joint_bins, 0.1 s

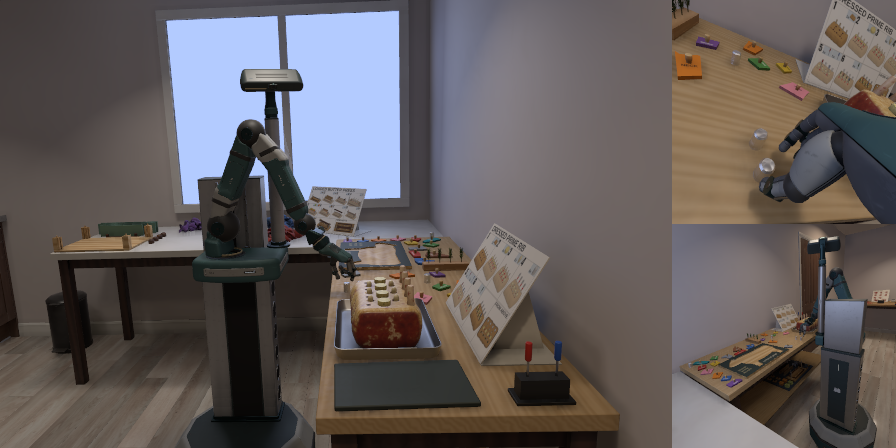R joints -83 15 142 -17 24, 86 427 57, -23 12 -97, 44 90 0, 25, tips 15 19 125, 16 74 125, 6 43 74. Torso joints 605. Base. Camera 1718 474 559, -98 -4 -19, -4 100 -3

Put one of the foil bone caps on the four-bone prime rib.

127 135 126 123 128 65 128 128 128 128 128 128 128 128 128 128 128 128 128
